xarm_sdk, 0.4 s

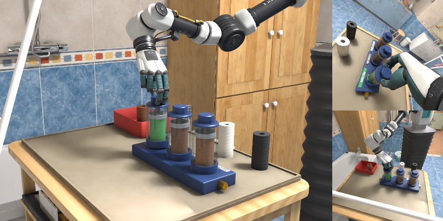R 497 -486 992, -1 0 -100, 62 78 0, 38, tips 15 20 125, 24 73 126, 6 74 125, -10 41 66, -21 39 59. Base. Camera 1429 112 1244, -83 -50 -25, -52 85 0
arm.set_servo_cartesian([496.8, -486.4, 991.5, -179.8, -0.2, 141.7])
arm.set_gripper_position(340)
arm.move_thumb(15.3, 20.2, 124.8)
arm.move_index(23.8, 73.3, 125.6)
arm.move_middle(6.2, 73.8, 125.5)
arm.move_ring(-9.8, 40.5, 65.8)
arm.move_little(-21.4, 39.3, 59.3)
base.move(0.0, 0.0, 0.0)

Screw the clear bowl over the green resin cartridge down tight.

arm.set_servo_cartesian([498.4, -485.5, 992.0, -180.2, -0.1, 162.2])
arm.set_gripper_position(137)
arm.move_thumb(19.1, 62.6, 107.9)
arm.move_index(21.0, 51.5, 118.7)
arm.move_middle(5.2, 53.1, 117.3)
arm.move_ring(-9.8, 40.5, 62.8)
arm.move_little(-20.4, 39.3, 56.3)
base.move(0.0, 0.1, 0.0)
